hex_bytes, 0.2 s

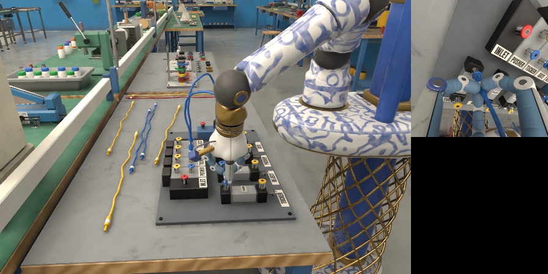R 49 418 623, -1 96 26, -4 -26 96, 6, tips 0 -7 130, 11 5 133, -13 5 132. Base. Camera 1309, 0 45 89, 100 1 0

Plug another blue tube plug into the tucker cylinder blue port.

8057F280E9A6810801FFF800800800800800800800800800800800800
